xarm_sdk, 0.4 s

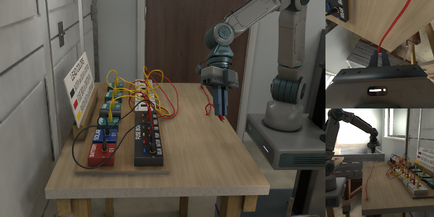R 434 377 928, 2 52 -86, -83 -47 -30, 11. Base. Camera 672 1223 1266, -8 -93 -36, -100 7 3
arm.set_servo_cartesian([434.0, 377.0, 928.0, -160.6, 24.8, -51.8])
arm.set_gripper_position(84)
base.move(0.0, 0.0, 0.0)

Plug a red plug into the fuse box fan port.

arm.set_servo_cartesian([483.3, 346.8, 946.3, -160.2, 10.4, -41.0])
arm.set_gripper_position(0)
